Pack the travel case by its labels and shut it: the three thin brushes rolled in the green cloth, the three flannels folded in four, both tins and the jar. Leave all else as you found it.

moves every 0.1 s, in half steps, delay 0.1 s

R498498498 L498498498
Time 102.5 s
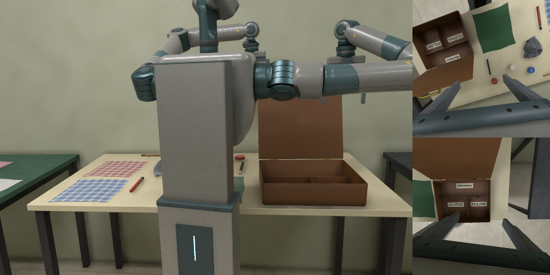C513 R630544553500600500596500472128e666514486 L553533626500600500404500528128e468472636

B497504504
B490515515
B482529528
B475538537
B473541541
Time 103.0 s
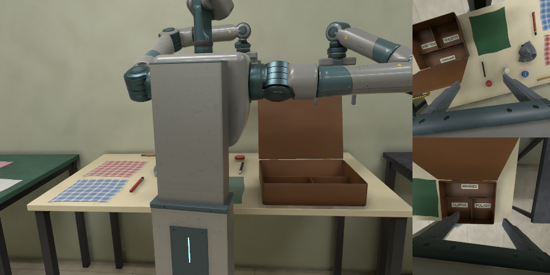C513 R620544558499600500597501478128e659514492 L538534626499600500403499522128e455472632

B475538538
B482529528
B491515514
hold
hold
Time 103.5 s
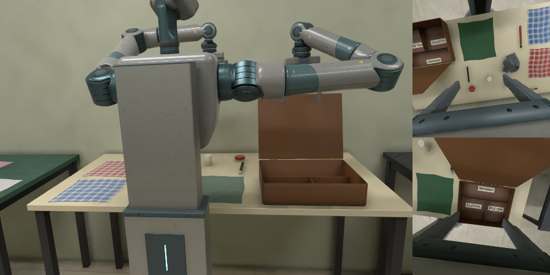C513 R593543564501600500599499487128e640514504 L505533623501600500401501512128e422473620

L502500500
R489494495
hold
hold
hold
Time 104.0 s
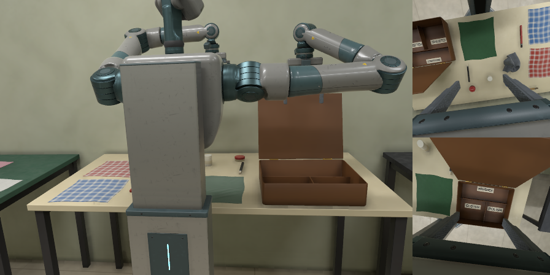C513 R595543564500600500599500488128e641514504 L506533624500600500401500512128e422472621

hold
hold
hold
hold
L504522504500500498491
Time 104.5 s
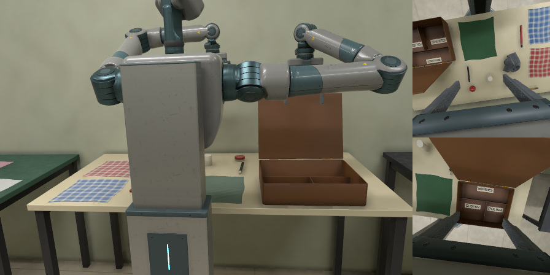C513 R596544564500600500599500487128e641514504 L507533624500600500401500512128e422473621

L519550510500502498479
L534578516500502496500
L541594522500502496486
L543604523499502494500
L543608523501504494487
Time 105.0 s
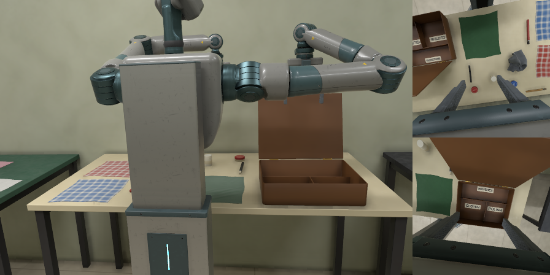C513 R596544564500600500599500487128e641514504 L513547627502600499401502513093e426480623

L543610525501504494500e538568514
L545612525501504494487
L547612525501502494500
L547612523501502494489
L545614521501502494500
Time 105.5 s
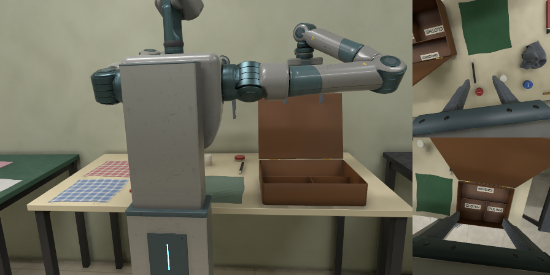C513 R595544564500600500599500487128e641514504 L523571633505600499401505516057e434495626

L543614521501502494492
L540616518
L540616514502502496496
L535614508
L533610504502502498497
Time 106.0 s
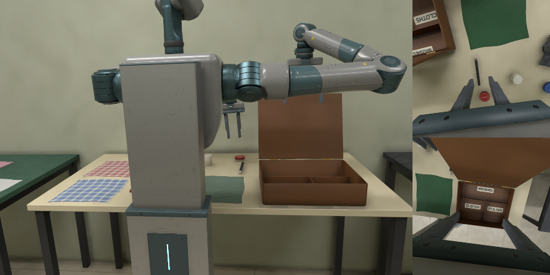C513 R595544564500600500599500487128e641514504 L533596637508600498402508517044e443512626

L526602501
L522592500
L518578500
L516566498502500498497
L514554498
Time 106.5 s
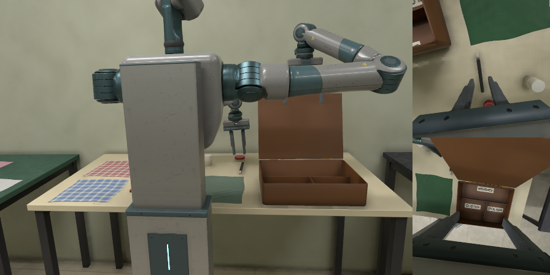C513 R595544564500600500599500487128e641514504 L538616638508600498402509518038e451527624

L510544497
L506526497
hold
hold
hold
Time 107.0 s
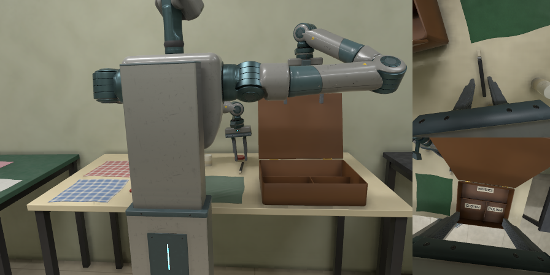C513 R595544564500600500599500487128e641514504 L540624637509600499402509518038e454532622

hold
hold
L496496498
L496494498
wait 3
L498510496500500500503
L500524496
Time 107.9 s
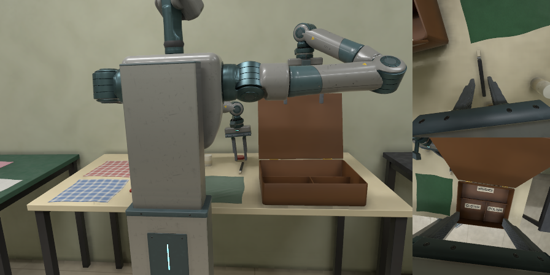C513 R595544564500600500599500487128e641514504 L540623637509600499402509518038e453532622

L500534496
L500536496500500500497
L499534494
L499530494
L500524496
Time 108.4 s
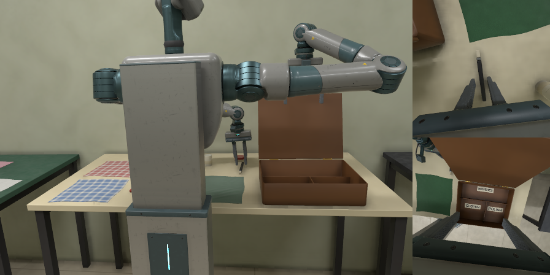C513 R595544564500600500599500487128e641514504 L540630637509600499402509518035e455536621

L500518496
hold
L498504498
hold
hold
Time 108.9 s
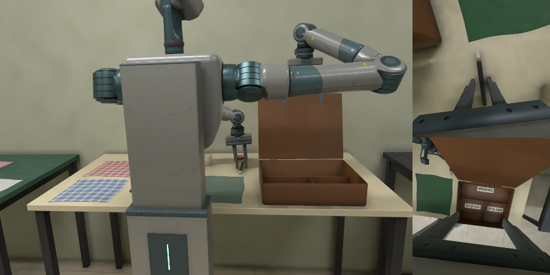C513 R595544564500600500599500487128e641514504 L541634637509600499402509518035e455539620

hold
L498496498500500500495
hold
L498496498500500500495
L498498498500500500495
